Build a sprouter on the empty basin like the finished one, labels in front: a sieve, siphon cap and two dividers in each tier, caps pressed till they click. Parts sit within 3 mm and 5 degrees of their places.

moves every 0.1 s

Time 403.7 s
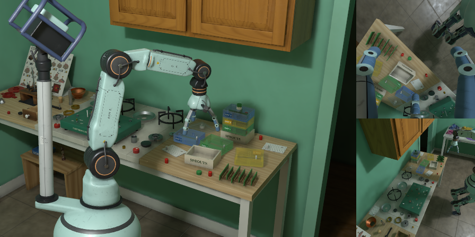C524 R522705689500600500403500526142t500418647i571541647m429541647e443626656

hold
B503499498
B511495493
B522490487
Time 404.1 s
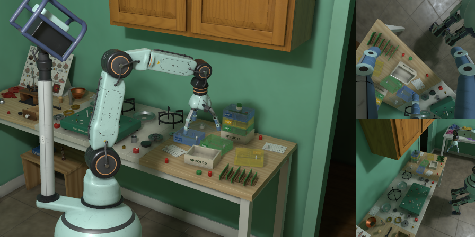C524 R524705690500600500404500527142t500418647i571541647m429541647e445626658

B533485480
B542480474
B549477470
B554474467
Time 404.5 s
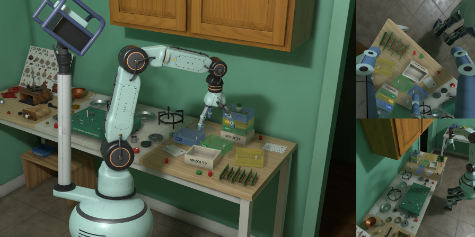C524 R542705698500600500406500535142t500418647i571541647m429541647e458626671

B557473465
B558472464
B558472464
B554474466
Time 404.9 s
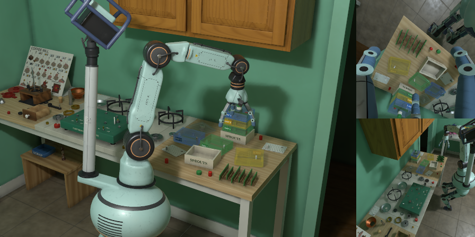C524 R564705705500600500410500544142t500418647i571541647m429541647e480626688

B549477470
B541481475
B533485479
B522489486
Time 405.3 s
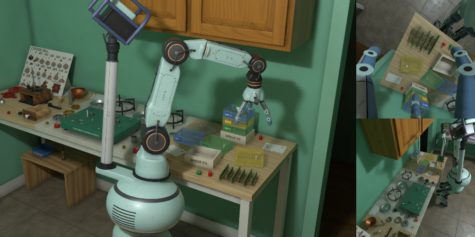C524 R584705710499600500414500552142t500418647i571541647m429541647e497626700

B511494493
hold
hold
hold
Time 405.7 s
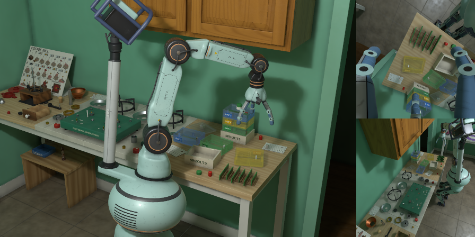C524 R585705710500600500415500552142t500418647i571541647m429541647e500626701

hold
hold
hold
hold
R496508510t500505501i494497502m506497502
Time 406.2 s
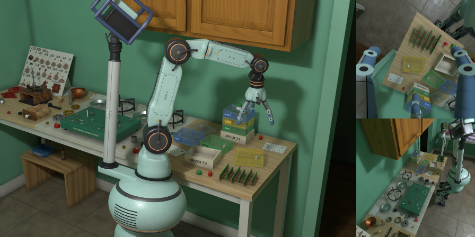C524 R585705710500600500415500552142t500418647i571541647m429541647e500626701

R490519521500501500500t500521505i473484506m527484506
R483532537500502500500t500507502i491495503m509495503
R477542549500503500500t500522503i470483502m530483502
R474548556500503500500t500499499i500500499m500500499
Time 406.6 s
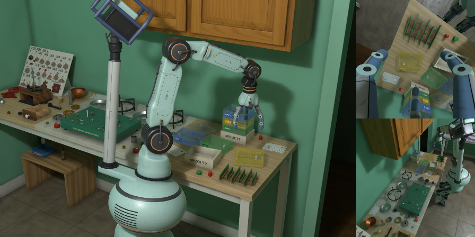C524 R578718725500600499416500554108t500433651i552530652m448530652e499626703

R474549557501503500500t500488496i516509495m484509495
R473550557501503500500
R473550558501504500500
R473547558501504500500
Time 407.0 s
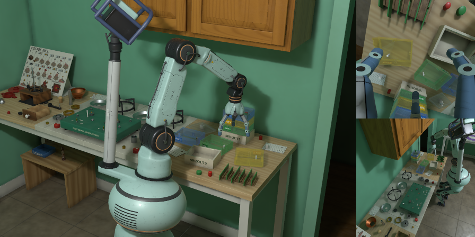C524 R566740750500600499419501558137t500422647i566538648m434538648e505630711

R474542556501503500500
R474538556502503500500
R477533551
R483527536501502500500
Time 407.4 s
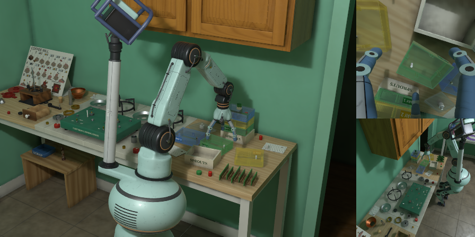C524 R555757773500600499421501562140t500421647i568539647m432539647e510637725

R491521521
R497511509
hold
hold
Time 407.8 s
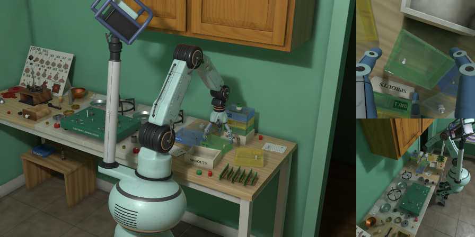C524 R552762779500600500422500563140t500421647i568539647m432539647e512640730

hold
R499506500
R499511500501499500500
R499512500
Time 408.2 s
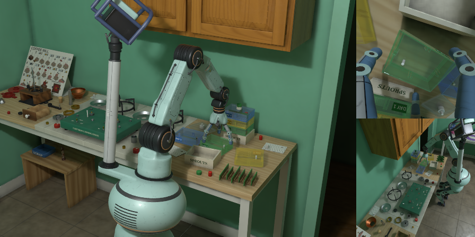C524 R552765779500600500422500562140t500421647i568539647m432539647e513641730

R500511500t500507500i495497500m505497500
R500511500t500513500i490494500m510494500
R500510500t500512500i491495500m509495500
R500506500t500508500i491495500m509495500
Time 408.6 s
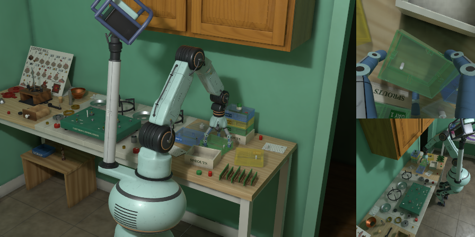C524 R552769779500600501422500562121t500432647i560534647m441534647e514643732

Rt500494500i499500500m500501500
R500501500t500500502i491495502m509495502
Rt500509502i482490502m518490502
Rt500516502i476487501m524486501
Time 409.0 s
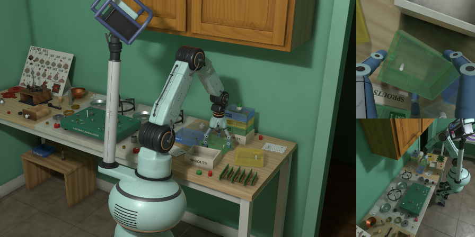C524 R552770779500600501421500562118t500432648i558532647m442532647e514643733

hold
R500499500m524489501
R500494500
R500485500
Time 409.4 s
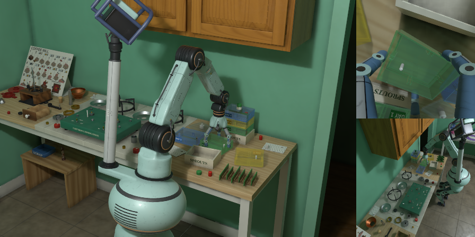C524 R552768779500600501422500562116t500433648i558531647m442531647e514643732

R500472500
R499461498
R493458489500498500500
R487463478500495501500
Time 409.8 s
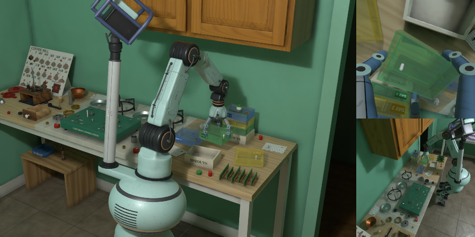C524 R550752776500600501420500560116t500433648i558531647m442531647e508636724

R479474464499492501500
R473486452499490500500
R471494448500489500500
R471498451500489500500i476490500m524490500
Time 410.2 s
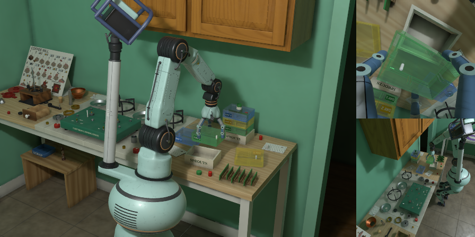C524 R539746756500600501412499548116t500433648i558531647m442531647e495627709

R478500462499492500500
R486501476499495501500
R494501489499497501500
hold
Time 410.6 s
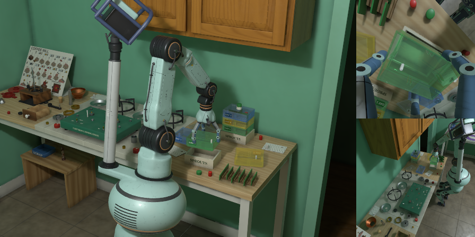C524 R533746747500600501409499541116t500433648i558531647m442532647e488624701

R500500500
hold
R500501500
R500509500i476491500
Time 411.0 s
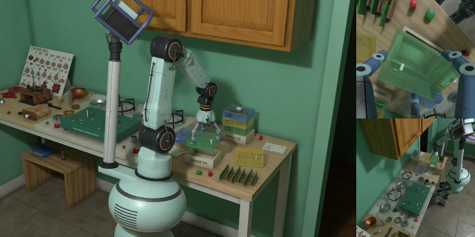C524 R533747747500600500409500541116t500433648i558531647m442532647e489624701

R499518499
R499521500
R500520500
R500514500
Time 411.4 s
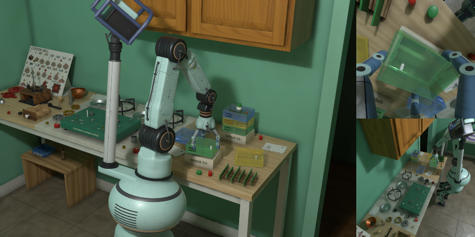C524 R533756746499600500409499541116t500433648i557531647m442532647e494626706

R500509500
R500506500
R500506500t500510501i482493501m518493501
Rt500503501i494498501m506498501
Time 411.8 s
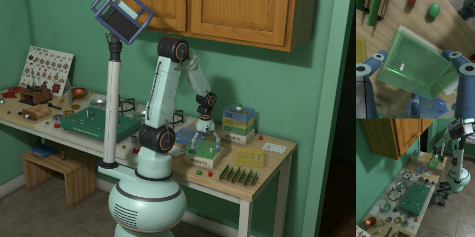C524 R533759746500600500409499541117t500433648i558532647m442532647e496627709

Rt500499500i501501500m499501500
Rt500497500i503502500m497501500
Rt500495500i504502500m496502500
Rt500491499i507505500m493506500
Rt500494499m495505500
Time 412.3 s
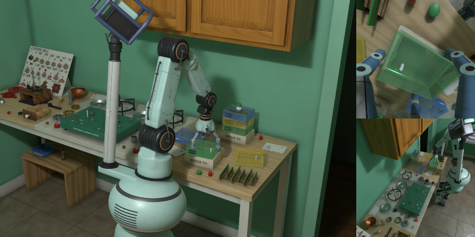C524 R533759746500600500409499541129t500426648i563535647m436535647e496627709

hold
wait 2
Ri500501500
hold
hold
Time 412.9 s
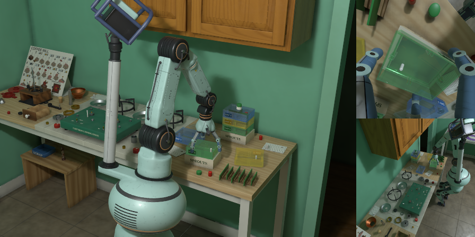C524 R533759746500600500409499541137t500423647i567538647m434538647e496627709

R500493500
R501483500500501500500
R508470502500507500500
R516463506500514500500t500506500i496498500m504498500
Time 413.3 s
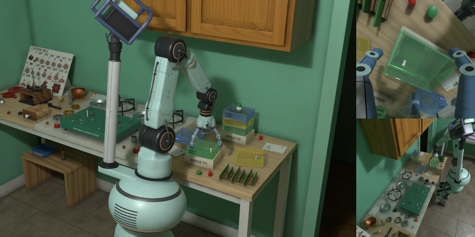C524 R535751747500600501411500545138t500423647i567538647m434538647e492625705

R527468511500523501500t500512500i491495500m509495500
R536478515500530501500i491495499m509495499
R540490516499533501500t500507499i491495499m508495499
R540498516499534501500t500505499i491495499m509495499
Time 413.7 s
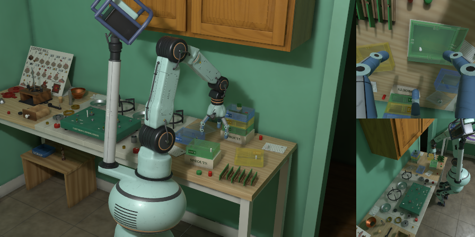C524 R549741753499600500437499577114t500435647i556532647m444532647e496626707

R540500516499534501500t500504500i490494500m510494500
R540500516499534501500t500506500i489494500m511494500
R540500516499534500500t500507500i489494500m511494500
R540500516499534500500t500508500i489494500m511494500
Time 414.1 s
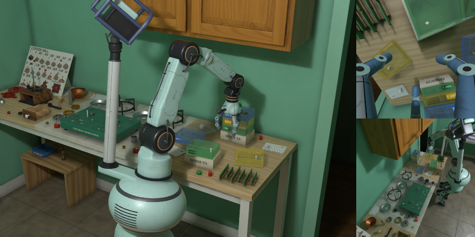C524 R567741760497600499484500599090t500442646i544526646m456525647e509633716

R539500516499534500500t500508500i489494500m510494500
R539500516499534500500t500508500i490494500m510494500
R540500516499533500500t500508500i490494500m510494500
R540500516499534500500t500512500i490494500m510494500
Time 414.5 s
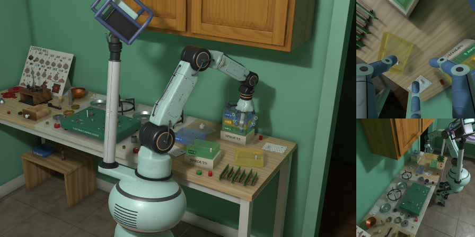C524 R582741766496600499529502596068t500451646i533519646m467519647e522641723

R540500515498534500500t500512500i490494500m510494500
R540501516498534500500t500512500i490494500m510494500
R540505516498534500500t500512500i496497500m505497500
R540511516498534499500t500512500i496497500m505497500
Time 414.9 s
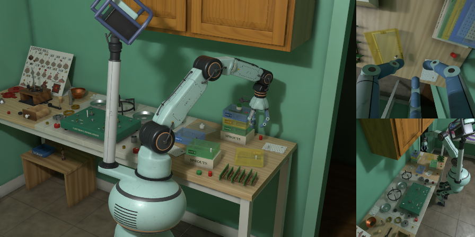C524 R601742774494600498577506564038t500468647i521512647m479512647e535655729

R539524516499532499500t500511500i497498500
R537537515499531499500t500503499i493496498m507496498
R527544511499523499500t500504500i498499500m501500500
R516544507499513499500t500505498i494497497m506496497
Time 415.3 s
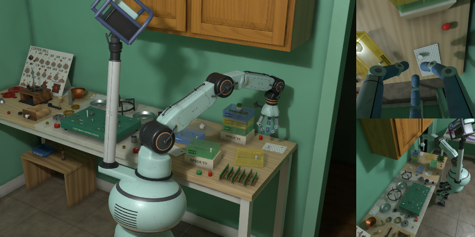C524 R616756780493600497597507525025t500476646i516509646m484509646e549677734

R507534503500506499500t500503501i502501501m498501501
R502522501t500500501
R500510501t500499501
hold
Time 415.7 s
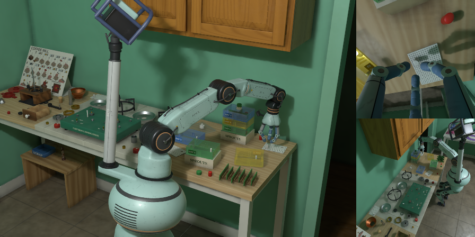C524 R618767781494600497598507520025t500479647i518510646m483510647e551684736

R500500500
hold
R500501500
R499506501500498500500
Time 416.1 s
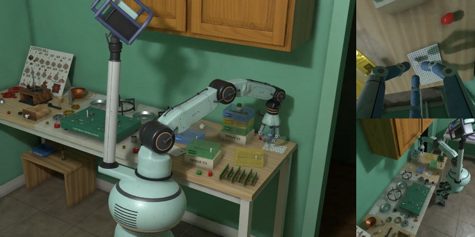C524 R618767781494600498598506520025t500479647i518510647m482510647e551683736

R499511501500496501500
R500512501
R500511501500499500500t500505500i495498500m505497500
R500511500
